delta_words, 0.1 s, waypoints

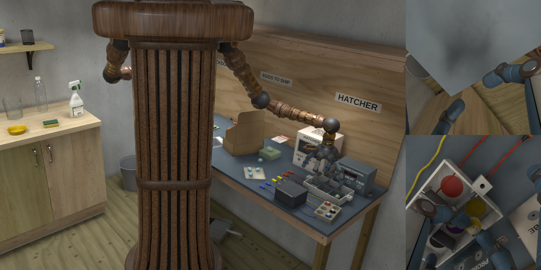R 671 948 1607, 0 100 0, 78 0 63, 19, tips 0 -19 162, 116 0 177, 0 19 162, -116 0 176. L -254 839 2324, 0 100 0, 78 -1 -62, 46, tips 0 32 163, 144 0 159, 0 -33 163, -146 0 157. Base. Camera 1858, 1 42 91, 100 -3 0

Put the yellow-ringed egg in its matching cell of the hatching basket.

R right 4 away 4 tipaway 0 close 15t500504497i500500500m500493495r500500500 L right 0 tipaway 0t500500500i503500497m500500500r500500501 B500500500
